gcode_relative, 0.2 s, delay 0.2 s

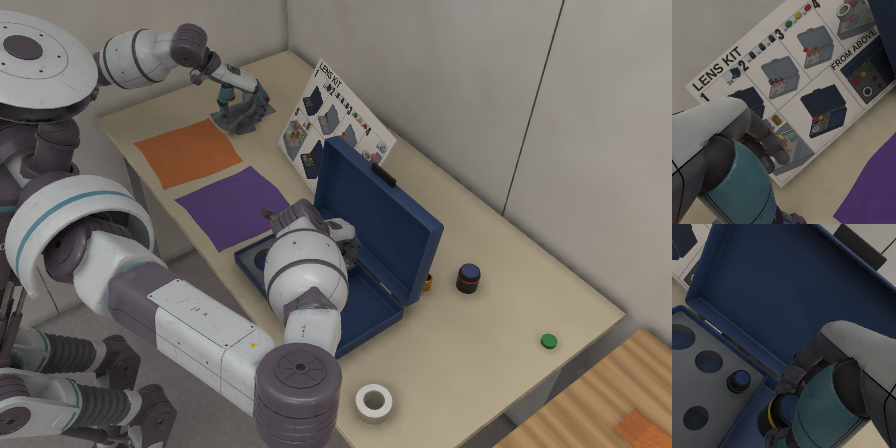R 544 -310 136, 0 -1 -100, 100 8 0, 36, tips 21 28 153, 30 84 155, 5 84 155. L 671 231 183, 0 1 -100, -91 42 0, 61, tips 22 -18 153, 30 -99 155, 6 -98 154. Base. Camera -86 -1047 1263, 46 53 -72, 77 -64 2

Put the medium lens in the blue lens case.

T1 G91 G1 X12.6 Y37.0 Z-12.2 A-0.2 B0.3 C0.7 S20.9
T2 G91 G1 X0.0 Y0.0 Z0.0 A0.0 B0.0 C0.0 S60.8
